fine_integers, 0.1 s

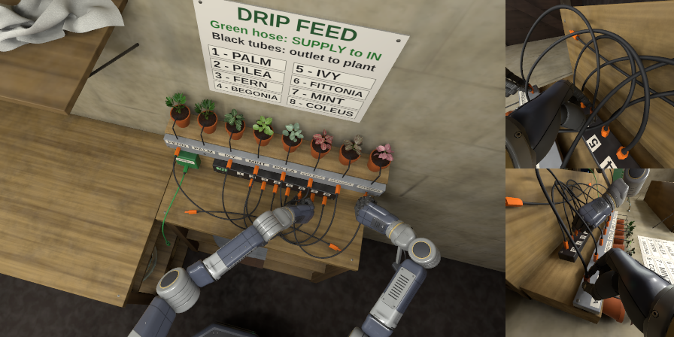R 732 -313 956, 81 8 -58, -9 100 0, 1, tips 16 36 124, 16 59 125, 7 45 63, -10 43 56, -22 42 51. L 720 -120 846, 81 11 -57, 8 95 31, 0, tips 15 -37 124, 16 -59 126, 6 -45 62, -10 -43 56, -22 -42 51. Base. Camera 345 -47 1985, 36 9 -93, 25 -97 1
73226,-31346,95637,-994,21818,556,59,1561,3645,12368,1573,5891,12505,671,4518,6270,-979,4266,5575,-2207,4204,5079,72006,-12023,84570,2661,21763,2953,22,1508,-3662,12430,1566,-5877,12572,633,-4490,6236,-979,-4297,5608,-2189,-4182,5052,0,0,0

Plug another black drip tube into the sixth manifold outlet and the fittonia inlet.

73622,-31384,95744,-990,21809,550,0,1852,5239,11773,1844,4296,11914,667,4525,6270,-994,4212,5631,-2145,4124,5137,72479,-11930,84692,2668,21744,2953,13,1650,-5436,11754,1863,-4089,11872,628,-4499,6239,-1000,-4235,5593,-2154,-4185,5042,-8,-1,-1
